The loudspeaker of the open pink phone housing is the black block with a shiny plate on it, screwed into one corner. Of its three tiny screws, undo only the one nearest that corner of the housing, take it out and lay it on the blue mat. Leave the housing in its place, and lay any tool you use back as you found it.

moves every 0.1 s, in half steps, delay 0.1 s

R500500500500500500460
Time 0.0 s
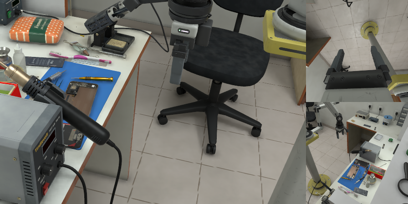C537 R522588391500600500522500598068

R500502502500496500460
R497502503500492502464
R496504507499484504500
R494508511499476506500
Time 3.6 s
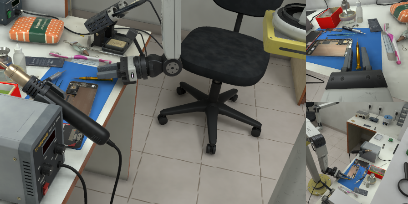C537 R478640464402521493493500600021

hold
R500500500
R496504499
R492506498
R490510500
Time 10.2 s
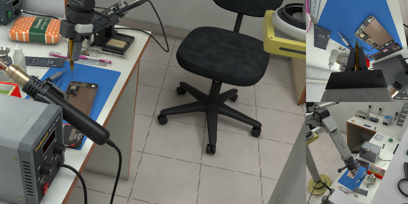C537 R464627457485598490556500417009

R499502494500566500500
R497502493500562500500
R499502494500556500500
R501502496500534500500
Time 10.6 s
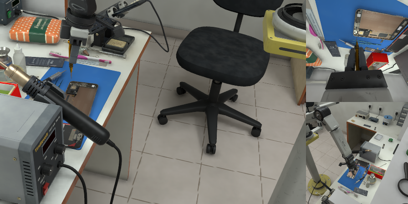C537 R464627456482598498511500401009

R500504500
hold
hold
hold
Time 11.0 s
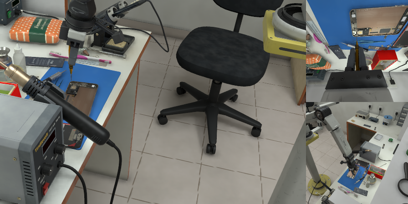C537 R464628455481598500502500400009

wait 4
R498502498
R499506496
R500510498
R500510500
R500510500
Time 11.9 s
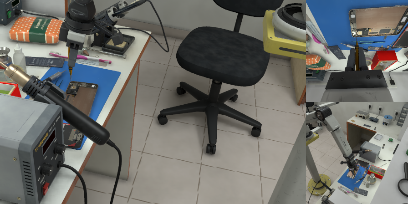C537 R464629455481598500502500400009

R500508500
R500506500
R500502500
hold
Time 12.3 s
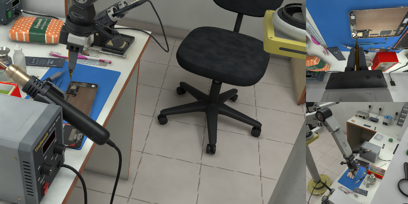C537 R464631455481598500502500400009

hold
R500502500
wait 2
R500504500500476500500
R500504502500452500500
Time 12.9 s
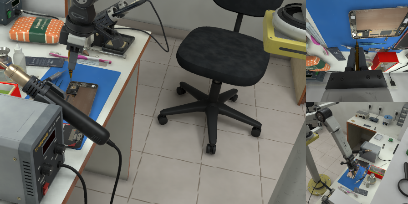C537 R464631455481598499508500400009

R502504502498440500500
R502504502500434498500
R502504502500428500500
R502504502500422500500
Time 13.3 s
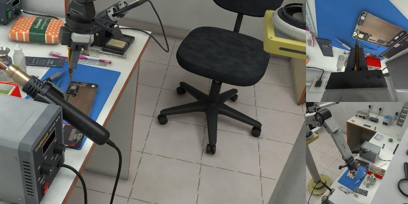C537 R463631456484598490553500415009

R500504502500418500500
R500504502500416498500
R500504502500416498500
R500504500500416500500
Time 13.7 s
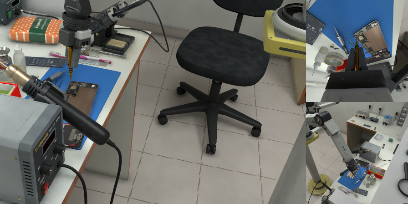C537 R463631456493598483592500460009

R500504500500416500500
R500504500500416500500
R500504500500416500500
R500504500500416500500
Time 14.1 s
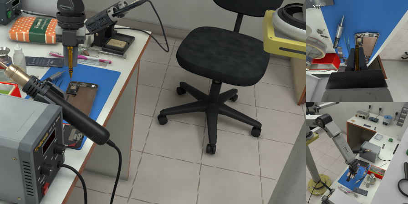C537 R463631456504598481598500521009

R500504498500416500500
R500504498502416500500
R500504498502416498500
R500504498500416498500
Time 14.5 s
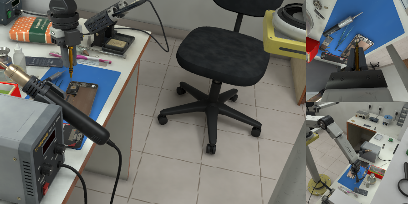C537 R462631456513598488568500573009

R500504498500416500500
R500504498500416500500
R500504498500416498500
R500504498500416498500
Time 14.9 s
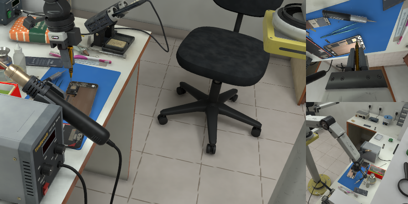C537 R462631455518598498513500599009

R503504497500416500500
R503504497500416500500
R502504498500416500500
R502504498500416500500
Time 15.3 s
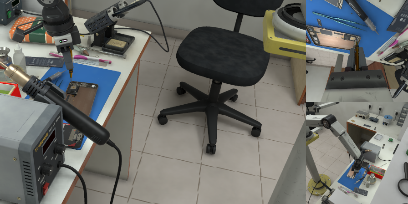C537 R462631455516598509453500588009

R502504498500416500500
R502504498500416498500
R502504498500416500500
R504504499502416500500
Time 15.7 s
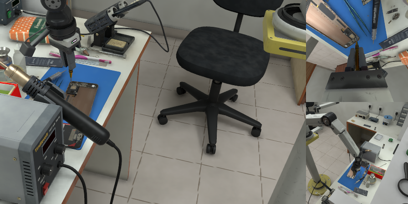C537 R463631455508598516411500545009

R504504499502416500500
R504504499500416498500
R504504501500416498500
R504504501500416500500
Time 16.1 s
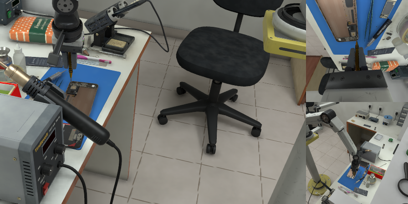C537 R463631454497598519401500485009

R504504501500416500500
R504504501500420498500
R504504501500424498500
R504504501500430500500
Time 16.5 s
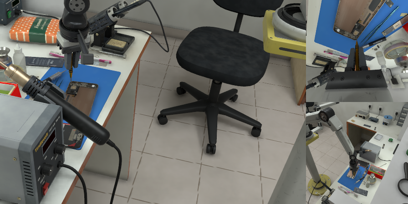C537 R463631455487598514426500433009

R502504500500436500500
R502504500500440498500
R502504500500460498500
R502504500500482500500
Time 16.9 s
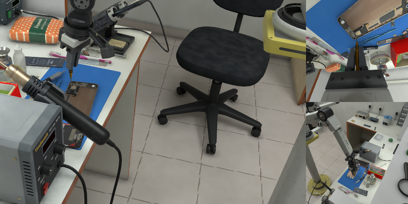C537 R464631455483598508459500409009

hold
hold
R502496500
R502490500498506500500
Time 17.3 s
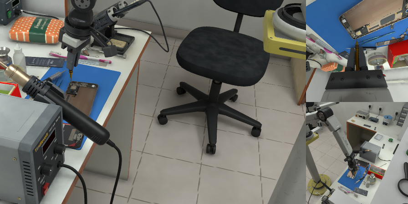C537 R464631455482598508461500408009

R498490500500526500500
R498494500500546500500
R498498500500558500500
R500500498500562500500
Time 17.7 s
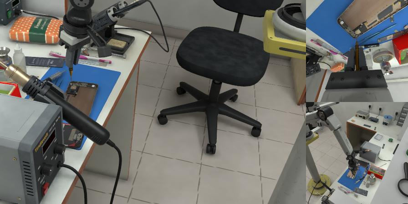C537 R464629455485598512436500423009

R498500498500568500500
R498498500500574500500
R498498500500582500500
R496500499500590500500
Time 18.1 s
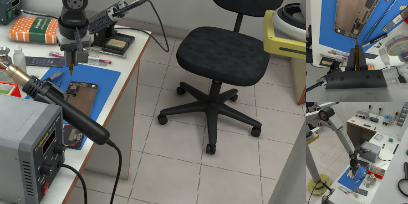C537 R463629455494598518406500467009

R498500500500596500500
R498498500500604500500
R498498500500610500500
R498500502500614500500
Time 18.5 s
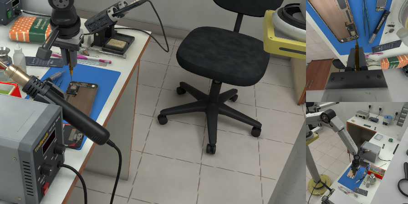C537 R463629454508598517409500541009

R497500503500614500500
R498500502500612500500
R500500502500612500500
R499498504500614500500
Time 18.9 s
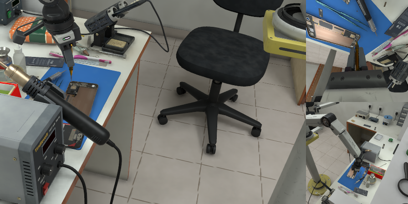C537 R462629455518598506469500595009

R499498504500614500500
R500500502500612500500
R502498502500612500500
R502498502500614500500
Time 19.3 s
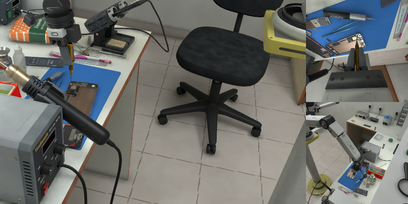C537 R463628455517598491550500587009

R502498502500614500500
R502500500500612500500
R502498500500612500500
R502498500500614500500
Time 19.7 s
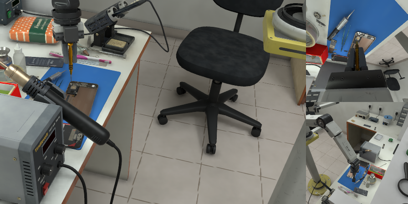C537 R463628456504598481598500521009

R504500501500612500500
R502500500500606500500
R502498500500602500500
R502498498500594500500
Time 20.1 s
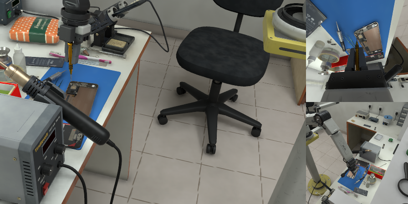C537 R463628456490598484583500444009

R500498498500584500500
R500500498500578500500
R500500498500572500500
R500500498500566500500
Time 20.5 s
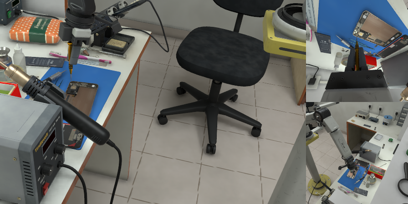C537 R464628455482598493538500408009

R500500498500562500500
R500500498500556500500
R500502498500534500500
hold
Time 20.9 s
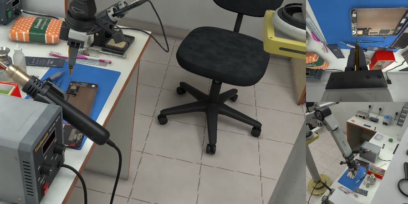C537 R464628455481598500502500400009

R500502500
hold
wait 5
R500506500
R502512500
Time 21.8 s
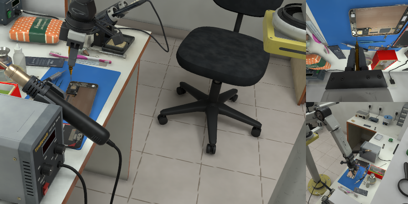C537 R464628455481598500501500400009

R502514500
R500512500500496500500
R500508500500476500500
R502506500500454500500
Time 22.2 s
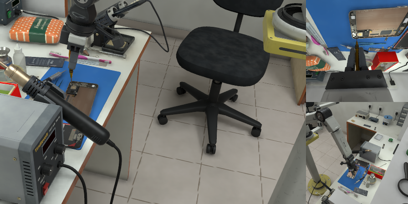C537 R464631455480598499505500400009

R502504500500440500500
R502504502500434498500
R500506502500428498500
R500506500500422500500
